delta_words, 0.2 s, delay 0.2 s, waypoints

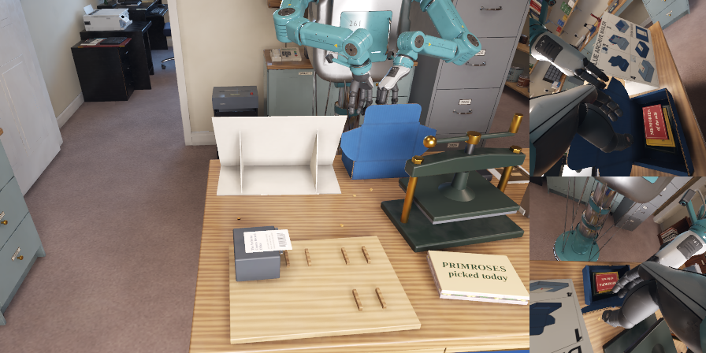R 296 498 1206, -16 95 -27, 68 30 67, 38, tips 15 20 124, 21 74 126, 4 74 125. L 423 520 1282, 16 99 -4, 78 -10 62, 38, tips 15 -20 124, 21 -73 125, 4 -73 125. Base. Camera 755, 0 53 85, 100 1 0

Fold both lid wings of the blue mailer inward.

R right 0 open 1t500501500 L right 13 up 16 near 7 tipaway 1 cw 16 tipright 3 open 1t500500500i500500500m500500499 B500500500
